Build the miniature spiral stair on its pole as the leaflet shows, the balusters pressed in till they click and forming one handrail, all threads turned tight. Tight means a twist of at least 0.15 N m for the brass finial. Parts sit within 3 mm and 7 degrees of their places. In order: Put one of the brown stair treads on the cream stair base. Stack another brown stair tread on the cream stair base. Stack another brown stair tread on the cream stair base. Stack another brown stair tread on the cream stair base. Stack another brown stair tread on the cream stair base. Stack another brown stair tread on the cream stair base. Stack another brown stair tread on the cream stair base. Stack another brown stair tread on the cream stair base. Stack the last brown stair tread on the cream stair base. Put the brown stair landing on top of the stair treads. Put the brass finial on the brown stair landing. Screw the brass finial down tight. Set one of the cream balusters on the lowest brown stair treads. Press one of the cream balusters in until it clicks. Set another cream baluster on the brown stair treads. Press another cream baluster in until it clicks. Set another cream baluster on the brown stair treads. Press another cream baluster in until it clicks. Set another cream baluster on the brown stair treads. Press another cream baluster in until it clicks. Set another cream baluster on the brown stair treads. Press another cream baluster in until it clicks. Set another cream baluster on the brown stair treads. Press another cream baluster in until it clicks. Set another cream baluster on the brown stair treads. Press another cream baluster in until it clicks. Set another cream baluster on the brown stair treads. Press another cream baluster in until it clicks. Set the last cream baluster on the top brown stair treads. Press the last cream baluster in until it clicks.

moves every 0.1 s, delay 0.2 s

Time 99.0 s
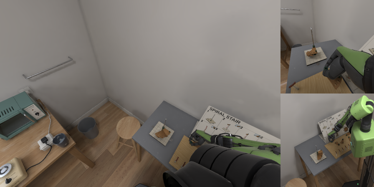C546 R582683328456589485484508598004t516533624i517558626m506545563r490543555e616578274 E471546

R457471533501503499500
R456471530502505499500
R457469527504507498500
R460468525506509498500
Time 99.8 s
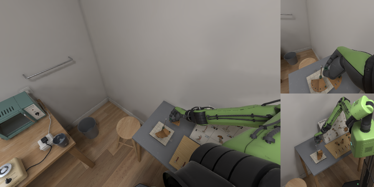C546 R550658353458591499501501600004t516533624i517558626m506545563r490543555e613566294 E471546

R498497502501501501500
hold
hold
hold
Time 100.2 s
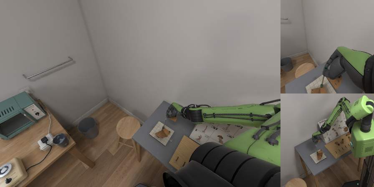C546 R547655355458591504505498600004t516533624i517558626m506545563r490543555e612567294 E471546

Rt502509498
hold
hold
hold
R499502500
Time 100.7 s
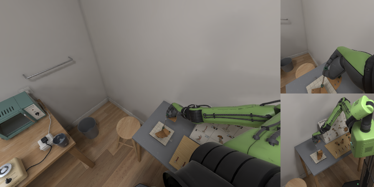C546 R547655355458590504505498600004t516532624i517557625m506545563r490543555e612567293 E471546

R499508500e500508501
R500515500e500515501
R500519500e500518501
R500517500e500516501
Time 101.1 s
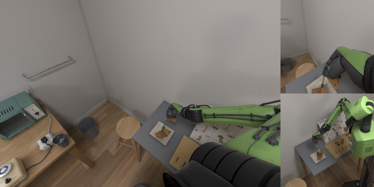C546 R547655355458590504505498600004t516532625i517557625m506545563r490543555e613568293 E471546

R499509500e500509501
hold
R500499499500500499500
hold
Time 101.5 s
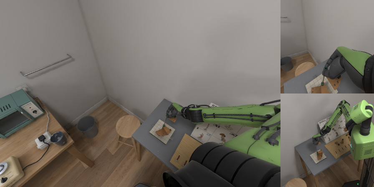C546 R547655355458590504505498600004t516532625i517557625m506545563r490543555e612567293 E471546

hold
hold
R500503500e500505499
R499509500e500511499
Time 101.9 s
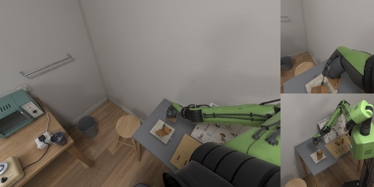C546 R547655355458591504505498600004t516532625i517557625m506545563r490543555e612567294 E471546

R499517500e500519499
R499524500e501526496
R500529500e502533492
R500529500e502533491
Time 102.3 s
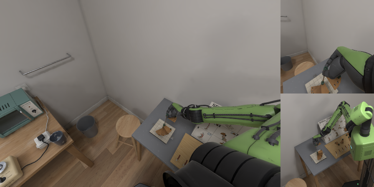C546 R547655355458591504505498600004t517532625i517557626m506545563r490543555e613568293 E471546

R499526501e501528495
R498524501e500523499
R498524501t499509497e500523500
R498524501e500523500
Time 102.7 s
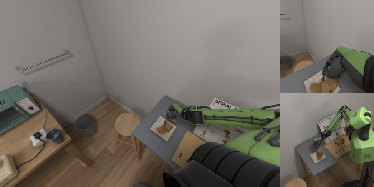C546 R547656355457590505505497600004t517533625i517558626m506545563r490543555e613570291 E471546

R498523501e500520502
R498518501e498513508
R499510501e498506507
hold
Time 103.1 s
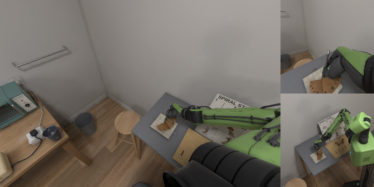C546 R547655355458590505505497600004t516533624i517558626m506545563r490543555e613569293 E471546

hold
hold
hold
hold
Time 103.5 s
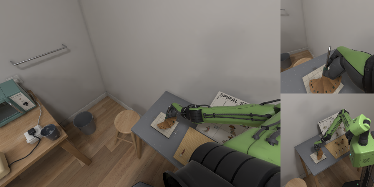C546 R547655355458591504505498600004t516532624i517557626m506545563r490543555e612567294 E471546

R499502500
R499506500e500507499
R500509500e500510499
R500506500e500507499
hold
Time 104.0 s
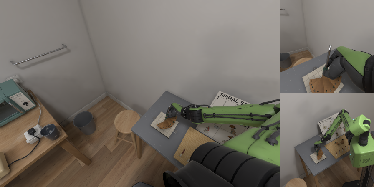C546 R547655355458591504505498600004t516532624i517557626m506545563r490543555e613568294 E471546

hold
Rt501509498i501491497
Rt500504499i500496499
Rt500499500i500501500
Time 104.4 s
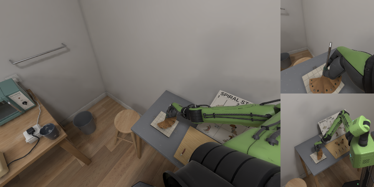C546 R547655355458591504505498600004t516532624i517557626m506545563r490543555e612567294 E471546

Rt500498500i500502500
Rt500497500i500503500
Rt500496500i500504500
Rt500493500i499510500m500499503r500499503
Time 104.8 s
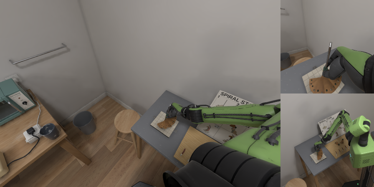C546 R547655355458591504505498600007t515530624i516559626m506545563r490543555e612567294 E471546

Rt500495500m500500504r500497506
Rm500497506r500497507
Rm500499507r500498506
Rm500500504r500500505
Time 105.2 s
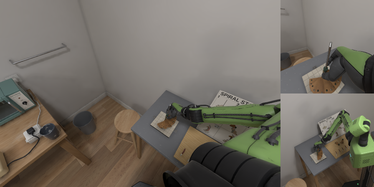C546 R547655355458591504505498600017t515524624i515569626m506543568r490540562e612567294 E471546

Rm500501504
hold
hold
R501498500500502498500m500500502
R502495500500504494500
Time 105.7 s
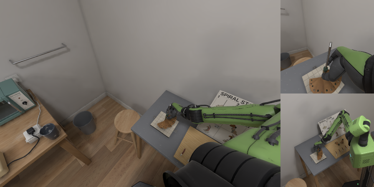C546 R547655355458591504505498600018t515524624i515570626m506543573r490540566e612567294 E471546

R504492499501507490500
R506489499502509488500
R507488498504510488500
R508487497505509489500
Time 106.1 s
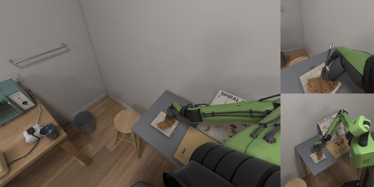C546 R549653355468594508512496599018t515524624i515570626m507543574r490540566e610561299 E471546

R508489497504507492500
R506492498503505495500
R503496499
hold
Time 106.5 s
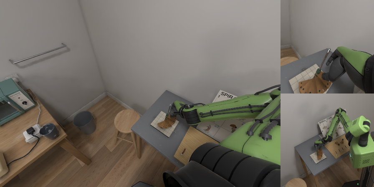C546 R552648355483597517523487597018t515524624i515570626m507543574r490540566e610559301 E471546

R500500500500500499500
hold
hold
R499499500
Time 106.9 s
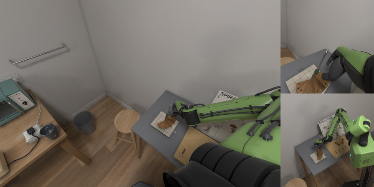C546 R553647355484597518524486596018t515524624i515570626m507543574r490540566e610559301 E471546

R499495500e499493502
R499487500e500487500
R500481500e501482499
R500481499e501482498
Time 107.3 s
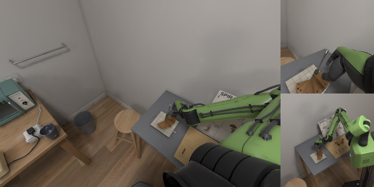C546 R553647355484597518524486596018t515524624i515570626m507543574r490540566e609557302 E471546

R500488499e501488499
Re500496499
hold
hold
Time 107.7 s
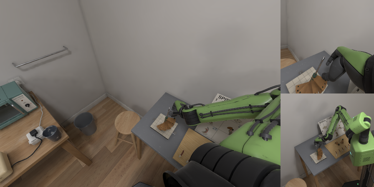C546 R553647355485597518524486596018t515524624i515570626m507543574r490540566e609559301 E471546

hold
hold
B500500497
B500500486
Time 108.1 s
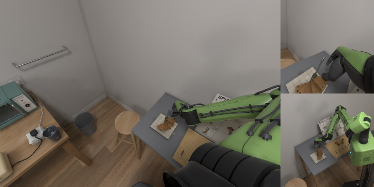C546 R553647355484597518524486596018t515524624i515570626m507543574r490540566e609559301 E471546

B500500468
R501500499 B500500451
R502500499 B500500440
B500500434
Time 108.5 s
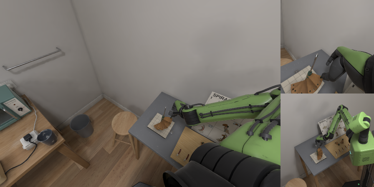C546 R553647355485597518524486596018t515524624i515570626m507543574r490540566e610559301 E471546

B500500432
B500500437
B500500447
B500500461
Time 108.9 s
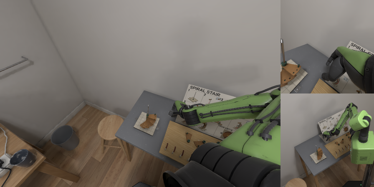C546 R553647355485597518524486596018t515524624i515570626m507543574r490540566e609559301 E471546

B500500478
hold
R498499501
hold
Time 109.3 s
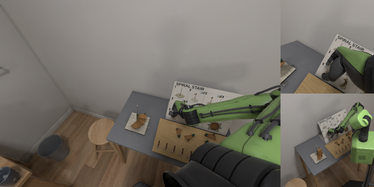C546 R553647355484597518524486596018t515524624i515570626m507543574r490540566e609559301 E471546

hold
hold
hold
R503509497498498500500
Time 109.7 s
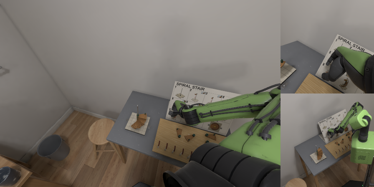C546 R553647355484597518524486596018t515524624i515570626m507543574r490540566e609558302 E471546

R506520493495495501500
R512531487492492502500
R516538482490490502500
R519540478489489503500
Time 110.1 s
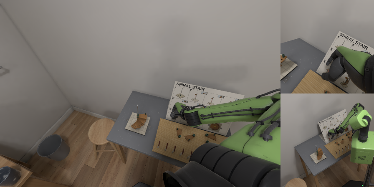C546 R556657351482598508516495599018t515524624i515570626m507543574r490540566e611563297 E471546

R520538475490489503500
R520532474491489504500
R519527473493491504500
R515519478495493503500
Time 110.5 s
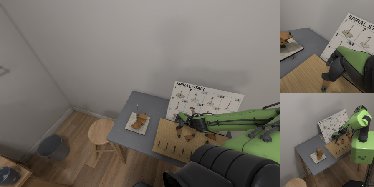C546 R565672340477597491500509600018t515524624i515570626m507543574r490540566e614567290 E471546

R511512485497495502500
R505505493
hold
hold
